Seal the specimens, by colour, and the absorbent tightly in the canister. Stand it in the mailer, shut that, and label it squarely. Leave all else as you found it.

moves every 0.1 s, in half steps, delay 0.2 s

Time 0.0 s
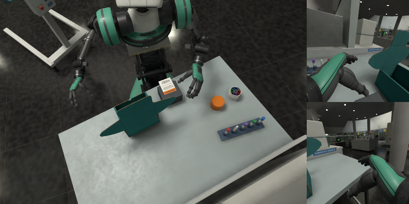C564 R377750379544561434444461427096t515488623i521606624m504606625r487607622l472604602e383733512 L521726379436561453464530588096t515512623i521394624m504394625r487393622l472396602e556761486

hold
Lm500502500
Li498500500m500519499r500511501l500502501
Li496500500m500544485r500542494l502524507
Li495500500m502555462r502563467l506554496
Lm502540457r503550448l507560468
Li498500500m502517470l505538455
Ll501511465
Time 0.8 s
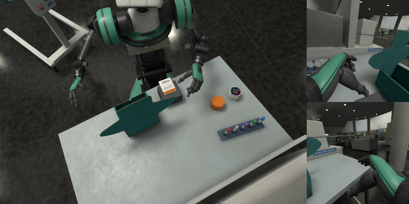C564 R377750379544561434444461427096t515488623i521606624m504606625r487607622l472604602e383733512 L521726379436561453464530588076t515512623i517395624m505448599r488451602l476439605e556761486

Lm500501494l500500486
Li500501500m500500495r500499495l500499494
L514510479506494498500t500494501i500506501
L536524442515484493500t500489501i500511501
L563526422523474488500t500488501i500514501
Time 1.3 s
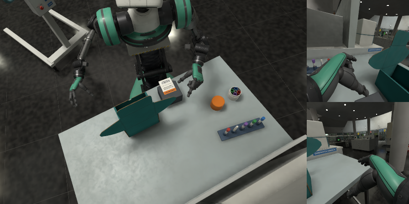C564 R377750379544561434444461427096t515488623i521606624m504606625r487607622l472604602e383733512 L521726378437561453464530588071t515512623i515396624m506457575r490460568l478462561e556761486

L585518426531468486500t500487500i500514500
L601508435531466486500t500488500i500513500
L605504442529466486500t500487500i500512500
L606502444527468485500t500487500i500512500
L605502442527470485500t500489500i500512500
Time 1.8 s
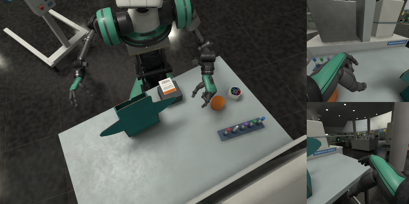C564 R377750379544561434444461427096t515488623i521606624m504606625r487607622l472604602e383733512 L542731361455578456445515582041t515492624i516417625m506457574r490460566l479461560e561755468

L605504442529470486500t500491500i500505500
L605506442527468487500t500493500i500504500
L605506442529466484500t501492499i501510498m500500499r500500499l500499499
L603506441530464484500t500501500i499502500m500499500r499500500
L587512450525472487500t500496499i500504499r500500499
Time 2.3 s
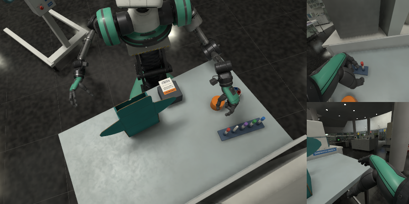C564 R377750379544561434444461427096t515488623i521606624m504606625r487607622l472604602e383733512 L570733346475591468425503567019t515477624i516430625m506457574r490460566l478461560e567742450

L564524464514484491500t501483496i502514496m500500498r500500498l501500498
L535524480t499500500i500498500m500500501r500500501l501500501
L514512491t499505501m500500501r500500501
L502504499499500498500
Lt500504501i499496501
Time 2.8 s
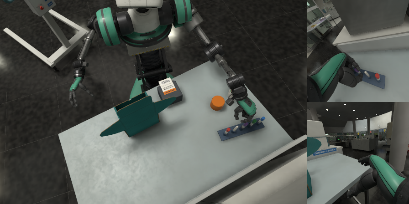C564 R377750379544561434444461427096t515488623i521606624m504606625r487607622l472604602e383733512 L588738337486597479416500553007t515469623i517438624m506456574r490460566l479461559e566729438

hold
hold
L501520489
L501540478
L499546479
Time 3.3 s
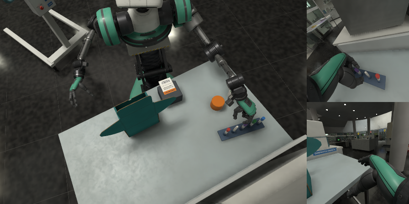C564 R377750379544561434444461427096t515488623i521606624m504606625r487607622l472604602e383733512 L588738337487597479415500553018t515476624i515431625m506456574r490460566l479461560e566729438

L499538485
L497534492
L496530495
L497518497
hold
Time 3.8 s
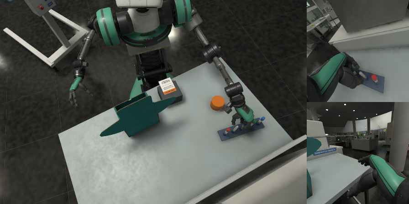C564 R377750379544561434444461427096t515488623i521606624m504606625r487607622l472604602e383733512 L587749333487597479416500554018t515476624i515431625m506456574r490460566l479461560e564731437

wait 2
Lt500494500i499504500
hold
Lt500494500i500505500
Lt500495500i500505500
Lt500496500i501505500
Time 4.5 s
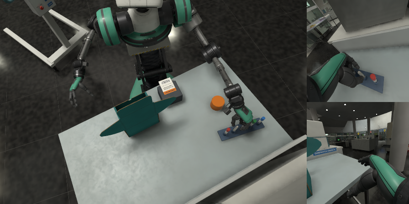C564 R377750379544561434444461427096t515488623i521606624m504606625r487607622l472604602e383733512 L587750333487597479416500554012t515472625i515433625m506456574r490460566l479461560e563731437

Lt500496500i501505500
Lt500495500i501505500
Lt500495500i500505500
Lt500495500i500505500
Lt500497499i500504499
